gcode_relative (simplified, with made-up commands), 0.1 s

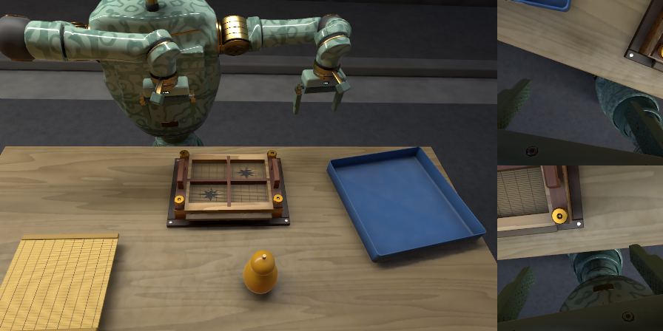R 348 25 177, 0 0 -100, 0 -100 0, 110. L 357 445 183, 0 0 -100, 0 -100 0, 110. Base. Camera 1067 84 800, -63 15 -76, 18 98 5

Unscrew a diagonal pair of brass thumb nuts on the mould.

M100 (base) 6.1 21.5 -1.3
